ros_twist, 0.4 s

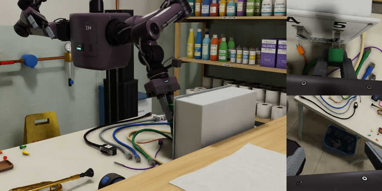R 299 -86 368, 8 76 -65, 88 25 40, 110. L 379 692 128, 7 47 -88, 99 -14 0, 19. Camera 1239 1285 428, -75 -62 -22, -64 77 0

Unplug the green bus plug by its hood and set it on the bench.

right_twist: {linear: {x: -0.001, y: -0.005, z: -0.001}, angular: {x: 0.00, y: 0.00, z: 0.00}}
right_gripper: {position: 0.110}
left_twist: {linear: {x: -0.003, y: -0.027, z: 0.000}, angular: {x: 0.00, y: 0.00, z: 0.00}}
left_gripper: {position: 0.000}
